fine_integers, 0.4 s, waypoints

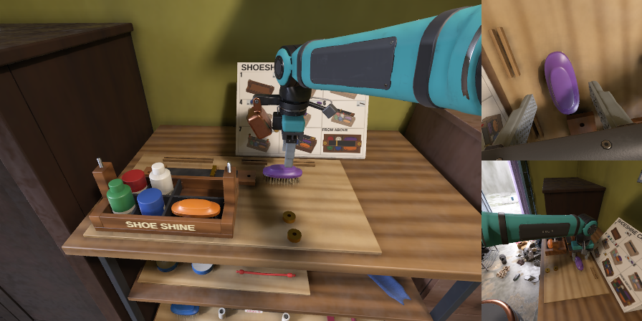R 652 466 896, 0 0 -100, -95 -30 0, 66. Camera 97 366 1245, 77 32 -55, 38 -92 -1
65196,46555,89551,-25327,18523,13,6646

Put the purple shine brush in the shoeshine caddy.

65262,46622,85194,-25328,18521,12,6646
